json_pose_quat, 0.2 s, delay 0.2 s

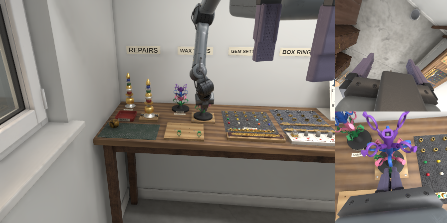R -13 -521 77, -24 -57 -79, -96 27 9, 9. L 292 448 562, 0 0 -100, 0 -100 0, 94. Base. Camera 514 715 628, -23 -89 -39, -97 25 -1
{"right": {"position": [-0.013, -0.521, 0.077], "rotation": [0.285, 0.582, -0.745, 0.159], "gripper": 0.009}, "left": {"position": [0.292, 0.448, 0.562], "rotation": [0.000, -1.000, 0.001, 0.000], "gripper": 0.094}, "base": [0.000, 0.000, 0.000]}

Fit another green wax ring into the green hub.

{"right": {"position": [-0.014, -0.524, 0.074], "rotation": [0.291, 0.570, -0.752, 0.159]}}
